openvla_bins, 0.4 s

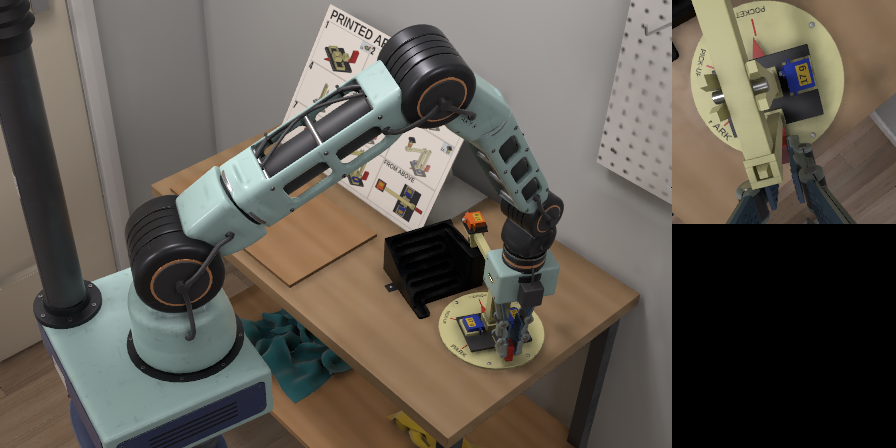R 276 189 1586, 0 76 65, 97 -15 18, 12. Base. Camera 1211, 0 -77 -64

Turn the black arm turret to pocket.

126 128 128 128 132 133 0 128 128 128
